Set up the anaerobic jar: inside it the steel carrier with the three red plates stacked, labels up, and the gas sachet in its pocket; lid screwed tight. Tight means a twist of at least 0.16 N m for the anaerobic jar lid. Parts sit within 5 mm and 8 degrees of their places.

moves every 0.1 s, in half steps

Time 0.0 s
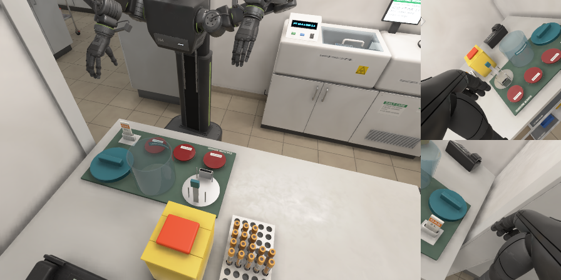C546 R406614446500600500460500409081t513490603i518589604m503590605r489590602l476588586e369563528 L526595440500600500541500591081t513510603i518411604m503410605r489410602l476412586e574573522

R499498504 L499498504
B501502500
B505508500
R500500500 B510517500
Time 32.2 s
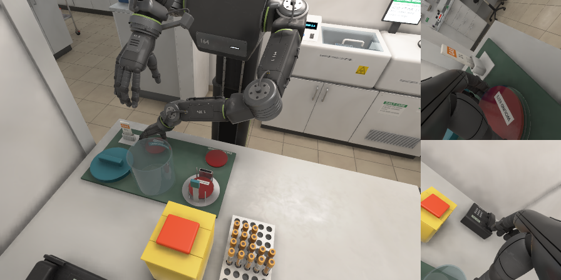C546 R465577361500600500460500408081t513490603i518589604m503590605r489590602l476588586e427526442 L449671407494598480596500472081t512511603i518416605m503415605r489421602l477422591e539600386

L502480501m500503501
L510456498
L523428493
L551418482
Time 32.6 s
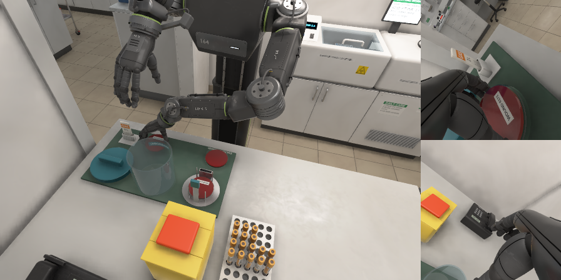C546 R465577361500600500460500408081t513490603i518589604m503590605r489590602l476588586e427526442 L451665406494598480596500472081t514510603i518416605m503415606r489422602l477422591e541596383

L579424472t499480504m500504500r501500500
L605438462e603444462
L616446458e613440468
L619450452
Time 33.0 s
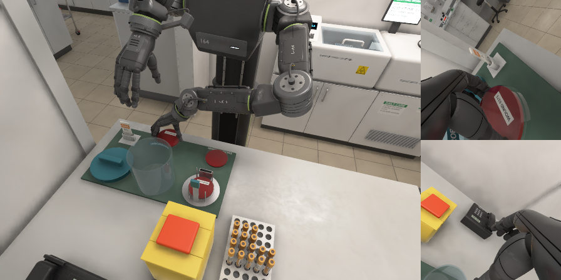C546 R465577361500600500460500408081t513490603i518589604m503590605r489590602l476588586e427526442 L466653400493598480596500472081t513510603i518416605m503415606r490422602l477422591e558587377

L615456446
L605466433501498498500t500481504m501503500r500501500
L590482421
L569498404
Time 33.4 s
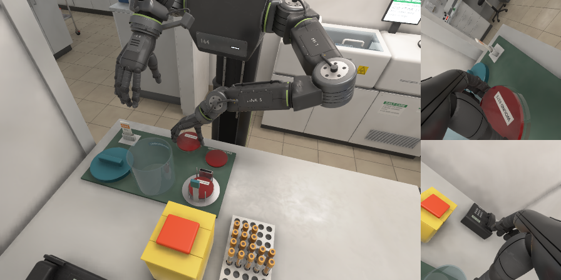C546 R466577361500600500460500408081t513490603i518589604m503590605r489590602l476588586e427526442 L485647389494598480596501472081t512510603i518416605m504415605r490422602l477422591e578578376

L550514394
L534522391t500482504e508470499
L527526393
L520522408
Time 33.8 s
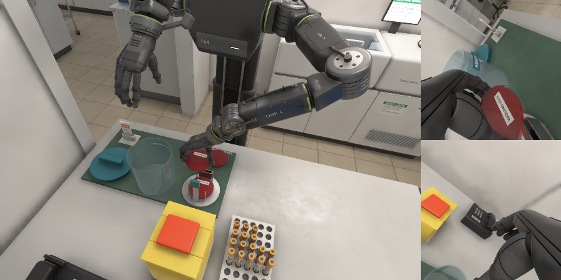C546 R466578361500600500460500408081t513490603i518589604m503590605r489590602l476588586e427526442 L493650370494598481596500472081t512511603i518417605m504415605r490422602l477422591e582572376

L516516433t501483504
L510508459
hold
L501500496
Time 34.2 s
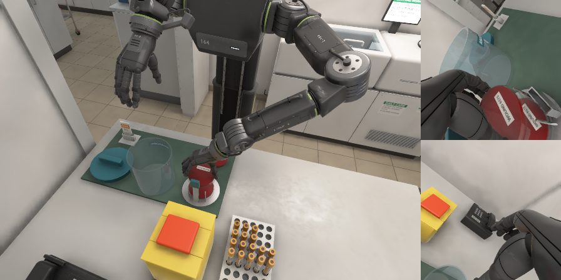C546 R466577361500600500460500408081t513490603i518589604m503590605r489590602l476588586e428526443 L495653360494598481596500472081t513511603i518417605m504416605r490422602l477422591e583575377

hold
hold
hold
L497504503493500499500
L496510502490500500500
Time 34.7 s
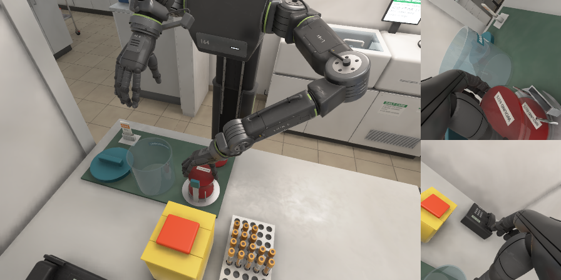C546 R466577361500600500460500408081t513490603i518589604m503590605r489590602l476588586e428526442 L495653360494598479596500472081t513511603i518417605m504416605r490422602l477422591e583575377

L496518502
L497522503496500499500
L497526503
L500528503
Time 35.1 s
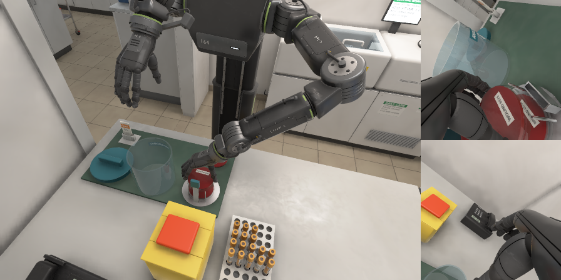C546 R466577361500600500460500408081t513490603i518589604m503590605r489590602l476588586e428526442 L494657359495597476596498472081t513511603i518417605m504416605r490422602l477422591e581576376

L500534503e483518499
L500538503
L499538504
L500534503t500488503i499512501m500501500l500499500
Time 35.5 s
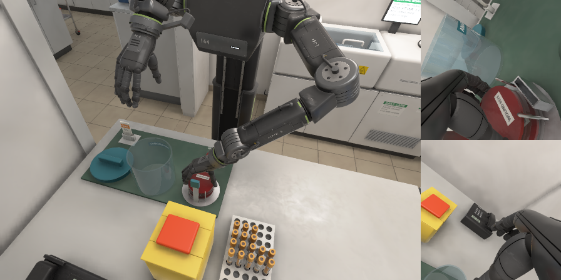C546 R466577361500600500460500408081t513490603i518589604m503590605r489590602l476588586e427526442 L494664359495597476596498472081t513511603i518417605m504416605r490422602l477422591e578579376

Lt500496501i500504501
L500508503t500501500i500499500m500499500r500499500
Li500498500m500498500r500498500l500499500
Lt500501500i500498500m500498500r500497500l500498499
